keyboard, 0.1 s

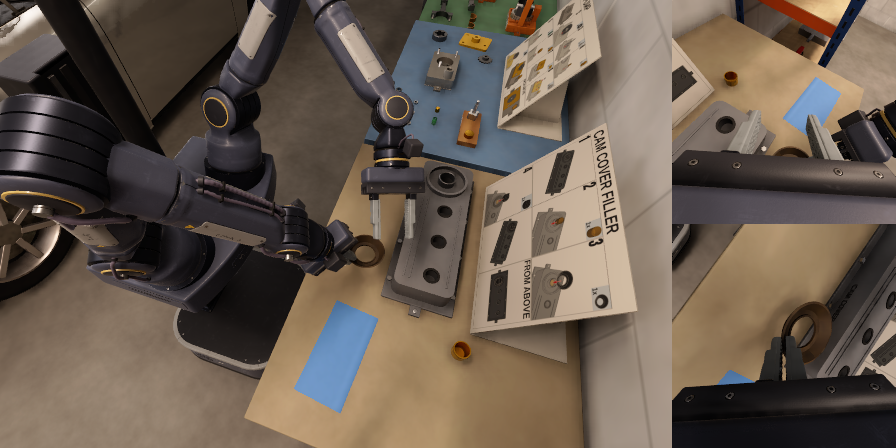R 26 665 364, 47 85 25, 74 -53 41, 4. L 107 554 357, 2 58 -81, -99 -12 -11, 53. Base. Camera 739, 0 83 56, 100 0 0

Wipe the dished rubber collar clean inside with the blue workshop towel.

R> a8 f13 w8 x4 L> a9 f13 s18 i2 e2 l1
